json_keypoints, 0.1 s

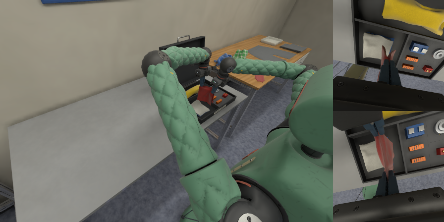R 562 -378 185, 18 0 -98, 0 -100 0, 3. L 664 -379 186, -18 0 -98, 0 -100 -1, 2. Base. Camera 144 409 772, 54 -48 -69, -64 -77 4
{"right": {"points": [540.8, -378.7, 303.3, 562.0, -366.8, 185.2, 561.9, -389.9, 185.2]}, "left": {"points": [685.3, -379.7, 304.2, 664.3, -390.1, 186.0, 664.2, -368.2, 186.1]}, "base": [0.0, 0.0, 0.000]}

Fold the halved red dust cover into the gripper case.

{"right": {"points": [540.8, -397.8, 292.5, 561.8, -387.6, 174.4, 561.8, -408.1, 174.4]}, "left": {"points": [684.8, -398.8, 293.5, 664.2, -408.6, 175.3, 664.1, -388.6, 175.3]}, "base": [-0.1, 0.0, 0.000]}
